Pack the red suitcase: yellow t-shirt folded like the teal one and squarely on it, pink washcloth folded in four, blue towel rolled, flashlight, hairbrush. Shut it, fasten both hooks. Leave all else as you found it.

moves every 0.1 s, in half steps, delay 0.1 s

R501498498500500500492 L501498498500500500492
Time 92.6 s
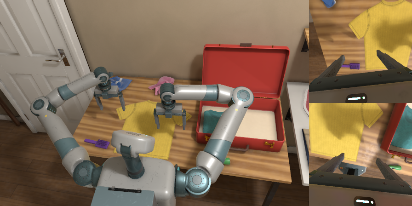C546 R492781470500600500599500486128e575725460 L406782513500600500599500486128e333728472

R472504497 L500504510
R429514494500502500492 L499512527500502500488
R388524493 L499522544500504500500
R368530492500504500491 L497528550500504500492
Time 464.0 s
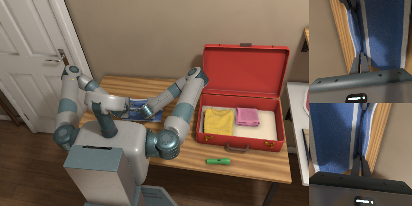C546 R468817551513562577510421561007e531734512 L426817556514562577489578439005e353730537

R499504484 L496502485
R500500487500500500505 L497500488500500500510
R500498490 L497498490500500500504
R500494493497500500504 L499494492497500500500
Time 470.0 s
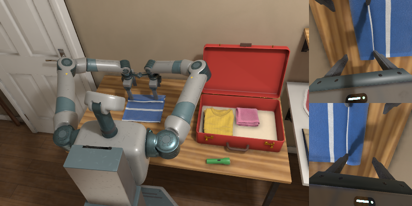C546 R470810571503598517517482597080e534720509 L428810577502598517483517403089e352714534

R500504497465500506482 L501504496466500505475
R496506495468500506500 L499504494469500504500
R498506493472500507481 L500506493472500504482e542532511
R499508492478500503500 L500508493476500505500
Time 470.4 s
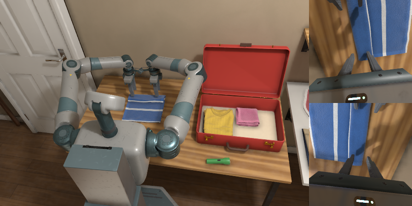C546 R470811571500600498517502599035e529725512 L429811576499600498483498402035e357719536

R499510494482500504500 L500512493480500503500
R499516494486500502500 L500516493486500502500
R499522494489500502500e481524508 L499520494490500503500
R499530492492500501500e480520510 L498530493493500502500
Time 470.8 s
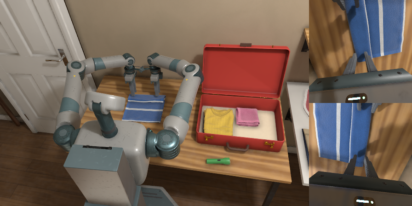C546 R470813570498599487517513598031e526729514 L429813576498599487483487402031e362723537

R499534492494500501500e483524510 L498534493493500502500
R500530493 L498532493
R500524493497500500492 L498526493497500500491
L499514494
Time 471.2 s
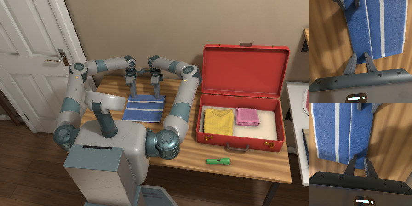C546 R470818569497599484517517597031e524732515 L428819575497599483483483403031e364728538

R499506494498500499490 L499506494500500500490
R499502494500500500492 L499502494500500500493
L499502494
R501502496
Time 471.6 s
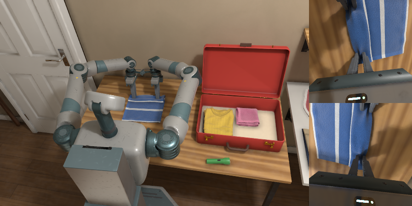C546 R470820569497598483517517597015e524733515 L428820574497599483483483403016e364729538

hold
R501500496500500500494 L498502496499500502493
hold
hold
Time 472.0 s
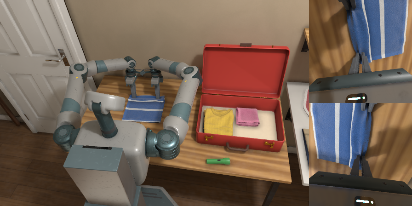C546 R470820568497598483517517597008e524733515 L428819574496598483483483403009e364729538

R500500497 L498504496
hold
R500500497500500500497 L498502496498500499497
L498502496
hold
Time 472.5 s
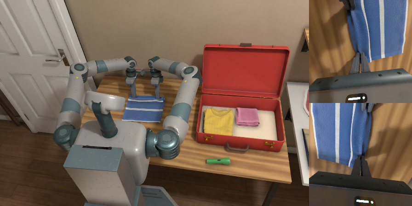C546 R470820568497598483517517597005e524733515 L428819574496598483483482403006e364729538

hold
hold
R500498497500500500490
hold
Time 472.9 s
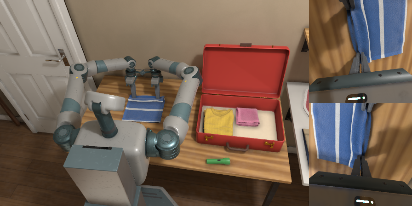C546 R470820568497598483517518597004e524734515 L428819574497598482483482403006e364729538

hold
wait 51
R501490498510500497500 L498494499508500499500
R500482500516500495500 L498484499517500498500
R500472500524500495500 L498474499524500495500
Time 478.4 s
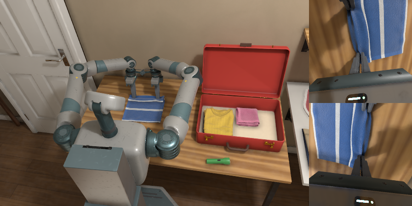C546 R470819568498599485517516597004e524733515 L428819574497599484483484403006e364728538

R500468500525500497500 L498470499526500495490e469460491
R499466502527500498500 L500468500526500495500e474458491
R502470501525500497500 L502468501525500497500
R500478500518500496500 L502478501518500496500
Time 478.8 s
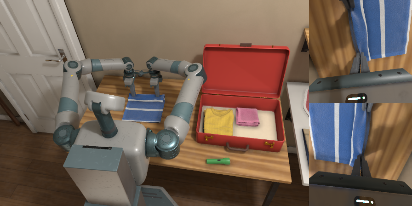C546 R470814569500600499517501599004e530727512 L428814574499600499482499402004e358722537

L500488500
hold
L500498497
hold
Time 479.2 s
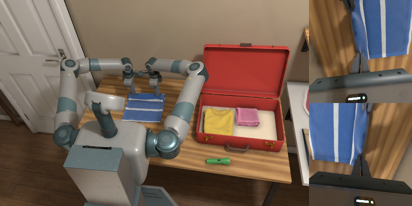C546 R470812569501600505517495598004e531724511 L428813575501600505482505402004e355718536

hold
R501502508490500503500 L501502508490500503500
R504506518479500504500 L501506518479500504500
R503512522471500505500 L503512522471500505500
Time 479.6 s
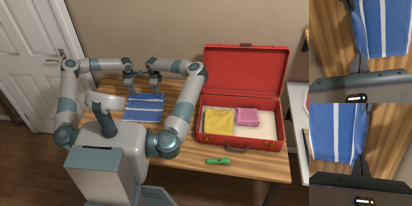C546 R470812569501600502517498599004e531724511 L428812575500600502482502402004e356718536

R503516522472500504500 L501516521471498505500
R502514514478500503500 L502514514476500505500
R501508508483500502510 L501510508482500504510
R500504503489500502500
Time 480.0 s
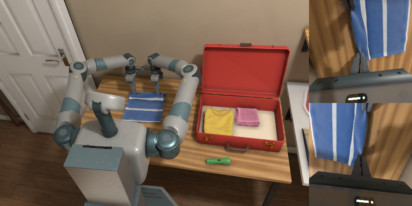C546 R471815573498599486517514598004e523731515 L429815579497599486483485403004e364726538

R498500499494500501507 L501500498496500502505
R500492497501500498500e490494503 L500490497503500500500
R501482496506500499505 L500480497507500498505
R501472496511500498500 L498472496510500497500
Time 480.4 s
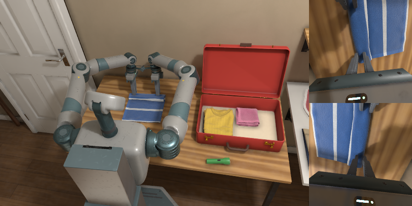C546 R471815574498599483517517597024e520733516 L429815579496599483483483403024e367728538

R499470492514500498512 L499472492512500497512e484468495
R498474489514500498500 L500476487513500500500e480470493
R498480483511500498512 L498480483511500498512e479474494
R497486475508500499500 L497486475510500497500
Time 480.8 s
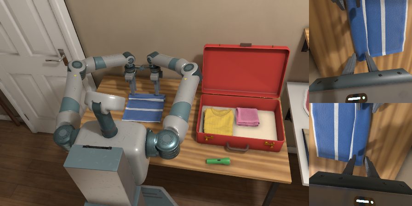C546 R470811573499600490517510598048e524728515 L429811578498599490483490402048e363723537

R496490472508500499500 L496490472508500499500
R497494475 L497494475506500499500
hold
hold
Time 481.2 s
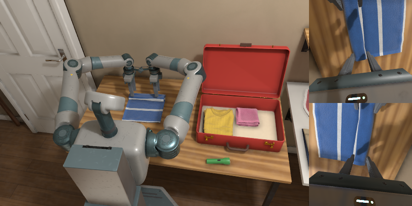C546 R470810569499600495517505598048e528724513 L428810574498600495483494402048e359719536

hold
hold
R502504514486500502497 L502504517488500503497
R504510528475500503493 L503510532476500505493
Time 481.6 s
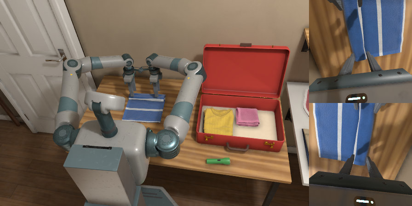C546 R470810569499600494517506598047e529724512 L428810574499600494483494402048e358719536

R503518535468500506500 L505518539468500506500
R503524530471500505500 L505524534469500504500
R502524514478500503500 L502524517478500503500
R500524503486500502500 L500524503485500504500
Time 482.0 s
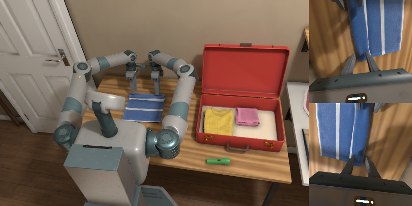C546 R471813574496597477516523596041e519732517 L429813581496597477483477404041e369727538

R501528496490500500500 L498528496490500503500
R499530494494500501500 L499530494493500502500
R501526496 L500524497
hold
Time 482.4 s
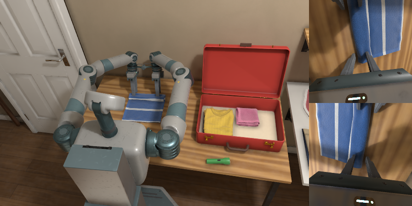C546 R471818574496596471516529594041e513737519 L429818580494596471483470406041e376734539

R500502497500500500500
hold
hold
hold
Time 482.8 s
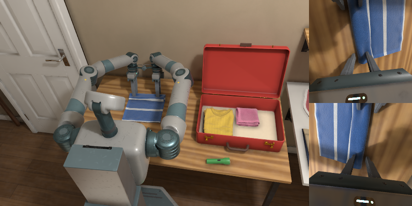C546 R471819574495596471516529594041e513739519 L429819581494596471483470406041e376735539

R500502497 L498502496
R499506494 L499506494
R498510493 L498510493
R499512492 L499514492
R500512493 L499514492
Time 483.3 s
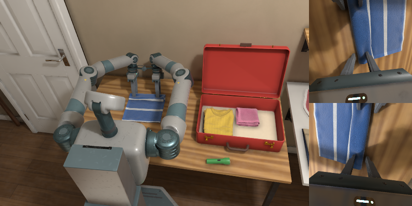C546 R471820574495596471516529594041e513739519 L429820580494596471483470406041e376736539

R499508494 L499512492
L499510494
R501504496 L499506494
L499506494497500500500
hold
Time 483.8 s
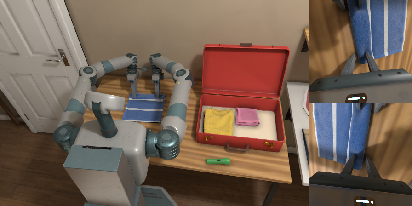C546 R471821574495596472516528594041e513740519 L429820580495596472484471406041e375736539

hold
R499502494497500500492 L499504494497500500492
R499502492 L499504492
R499500492498500499492 L497500490500500500492
R498500489 L497500488
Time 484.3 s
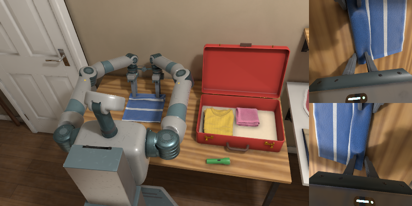C546 R471821574495596471516529594033e513740519 L429821580495596471484470406033e375736539

R498498489500500500492 L497500488500500500490
R498498486 L497502488
R500498487500500500492 L497502488500500500493
R498498489 L497502488
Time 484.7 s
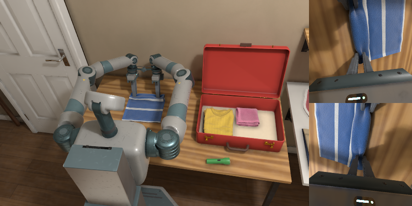C546 R470821572495595471516530594017e514740518 L429820578495596471484470406017e374736539

R498500489500500500495 L497502488500500500494
R498500489500500500495 L497502488500500500494
R498500489 L497502490500500500495
hold
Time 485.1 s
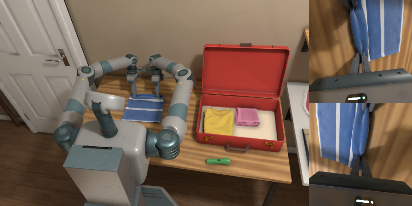C546 R470821570495595471516530594009e516739518 L429820577495596471484470406009e372735539

hold
hold
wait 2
R500490497511500498500 L498492496510500500500
R500480497520500497500 L498482496520500497500
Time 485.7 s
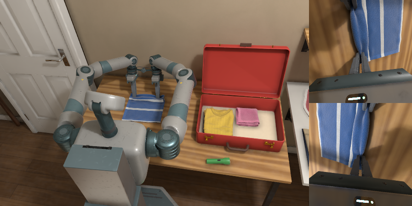C546 R470821570496595471516530594009e517739518 L429820576495596471484471406008e372735539

R500472497528500496500 L496474495528500496500
R500470497532500497500 L498472496532500494500
R500474497534500495500 L498474496532500494500
R501478496534500495500 L498478496532500494500
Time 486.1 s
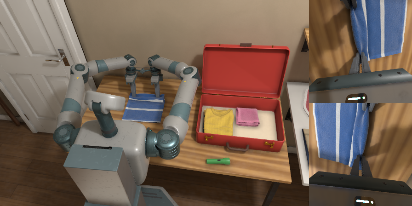C546 R470817570498599483517517597009e524734515 L428817576496599484483483403008e364729538

R499482492535502494500 L499480492533500493500e456458489
R500482487535502494500e536460479 L498482489535500494500
R497484480536500495500 L497484480538500493500
R497486478536500495500 L497486475538502493500
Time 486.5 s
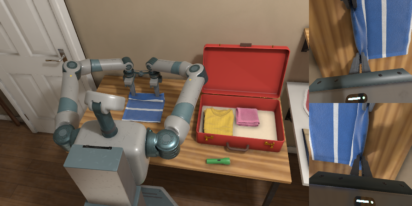C546 R470814569501600503518496598009e532727512 L428814575500600503483503401008e355721536

R496490472538500493500 L495490471538502493500
R497494470538500493500 L496492469538500493500
R496496469538500493500 L496496469538500493500
R497498470538500493500 L496500469538500493500
